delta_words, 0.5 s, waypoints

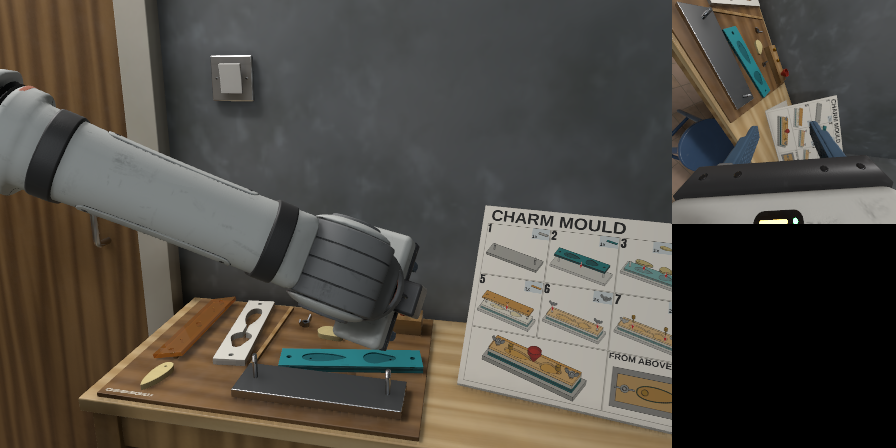R 69 258 583, 30 48 82, 33 -86 39, 72. Base. Camera 498, 0 28 96, 100 0 0

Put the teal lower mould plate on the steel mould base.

R left 14 down 35 away 57 tipnear 21 ccw 33 tipright 24 B500500500
